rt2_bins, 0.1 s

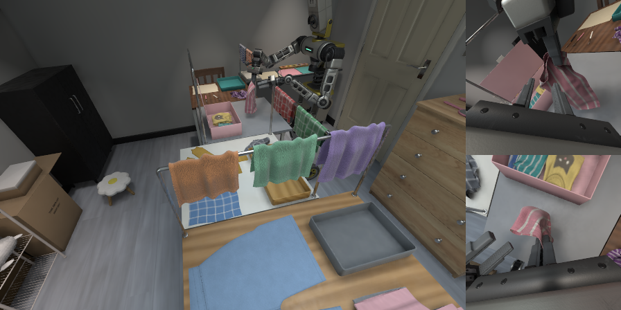R 539 -8 1044, 24 17 -96, 57 -82 0, 2. L 505 67 1049, 87 -43 -24, -44 -46 -77, 35. Base. Camera 971 1453 1583, -12 -76 -64, -98 21 -6

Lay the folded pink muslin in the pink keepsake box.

0 128 128 128 128 128 128 248 129 127 128 128 128 128 173 128 128 128
